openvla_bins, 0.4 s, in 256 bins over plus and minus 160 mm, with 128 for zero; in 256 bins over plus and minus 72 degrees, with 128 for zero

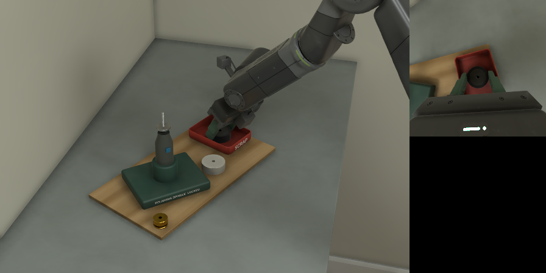R 36 -16 1446, -32 51 80, 77 -36 53, 49. Camera 828, 0 -83 -56

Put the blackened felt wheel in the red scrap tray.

128 128 128 128 128 128 148
